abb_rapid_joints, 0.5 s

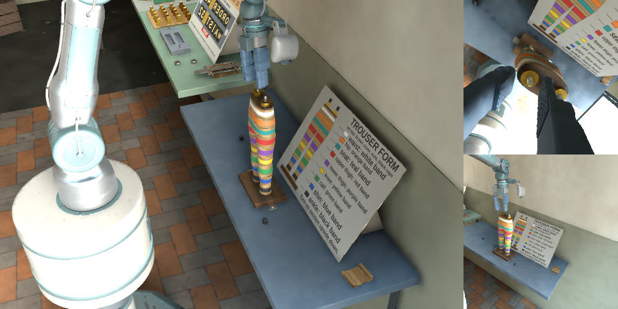R joints 1 10 99 -7 69 168, 519 -41 353, 3 -12 -99, 23 -96 12, 34. Torso joints 109. Base. Camera -8 -1138 1041, 29 74 -60, 92 -39 -4
MoveAbsJ [1.3,10.4,98.7,-7.3,69.1,167.7], vmax, fine, tool0;
g_MoveTo 34.3;
Set_torso [108.6];
Set_base [0.0,0.0,0.0];

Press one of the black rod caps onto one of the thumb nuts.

MoveAbsJ [-6.6,11.8,98.9,-9.2,65.9,161.6], vmax, fine, tool0;
g_MoveTo 27.3;
